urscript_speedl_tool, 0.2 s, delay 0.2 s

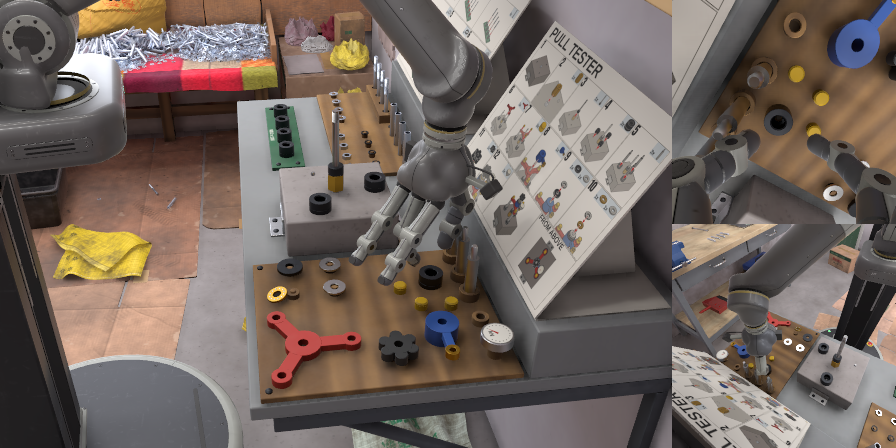R 141 641 918, -4 100 -2, -76 -5 -65, 47, tips 0 -36 176, 30 124 157, 0 34 178, -30 125 157. Camera 716, 0 55 84, 100 0 0

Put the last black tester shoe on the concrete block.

speedl(in_tool([0.000, -0.001, 0.005, 0.00, 0.00, 0.00]), a=5)
rq_move(175)
set_thumb([0.000, 0.000, 0.000])
set_index([0.000, 0.000, 0.000])
set_middle([0.000, 0.000, 0.000])
set_ring([0.000, 0.000, 0.000])
